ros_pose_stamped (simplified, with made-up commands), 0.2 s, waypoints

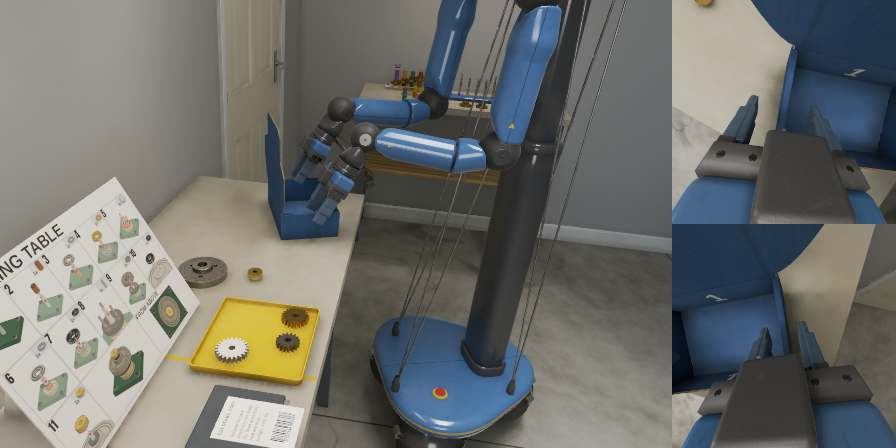R 536 -85 80, 51 5 -86, 9 -100 0, 39. L 514 140 74, 51 5 -86, 9 -100 0, 70. Base. Camera 700 1349 666, -17 -87 -45, -98 16 6
right_pose: {position: {x: 0.5358, y: -0.0855, z: 0.0800}, orientation: {x: -0.963, y: -0.044, z: -0.265, w: 0.014}}
right_gripper: {position: 0.0394}
left_pose: {position: {x: 0.5144, y: 0.1403, z: 0.0738}, orientation: {x: -0.963, y: -0.044, z: -0.265, w: 0.013}}
left_gripper: {position: 0.0701}
base: {forward: 0.0000, left: 0.0000, turn_left: 0.000}

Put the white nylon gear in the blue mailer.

right_pose: {position: {x: 0.5237, y: -0.1007, z: 0.1079}, orientation: {x: -0.964, y: -0.038, z: -0.263, w: 0.009}}
right_gripper: {position: 0.0731}
left_pose: {position: {x: 0.5009, y: 0.1485, z: 0.1105}, orientation: {x: -0.964, y: -0.036, z: -0.262, w: 0.010}}
left_gripper: {position: 0.0795}
base: {forward: -0.0003, left: -0.0001, turn_left: 0.000}
